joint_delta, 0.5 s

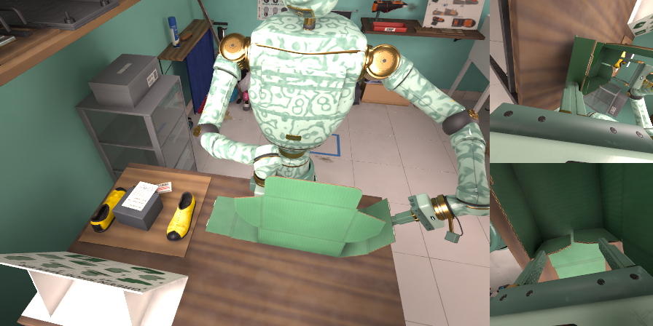R joints 54 15 -56 96 102 -141 25, 458 -65 97, 0 0 -100, 100 0 0, 96. L joints 40 62 -41 84 142 -91 29, 459 324 116, 1 -74 -67, -1 -67 74, 0. Torso joints 326. Base. Camera 1017 1 838, -70 -16 -70, -21 98 -1

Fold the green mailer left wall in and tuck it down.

R490497503495485506490501 L525471469606393567612591 B500500500
